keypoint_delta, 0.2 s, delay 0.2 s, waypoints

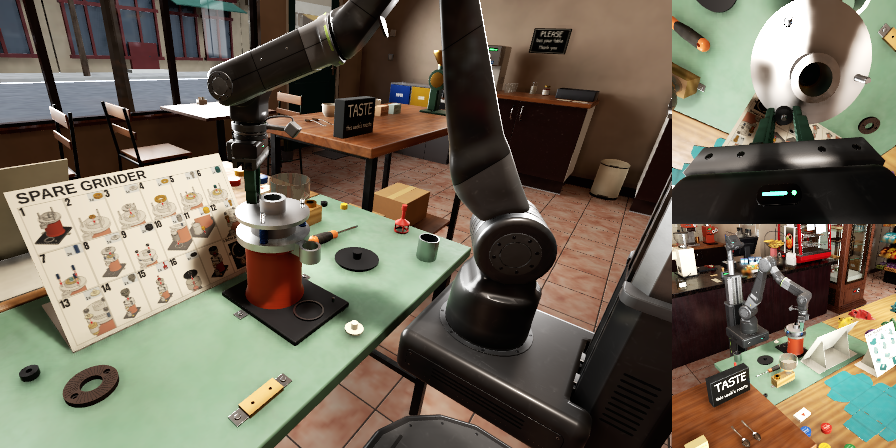R -160 287 725, 0 100 -1, -4 -1 -100, 25. Base. Camera 515, 2 43 90, 100 -5 0

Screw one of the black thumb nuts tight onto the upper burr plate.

R499500500502499522499500481 B500500500
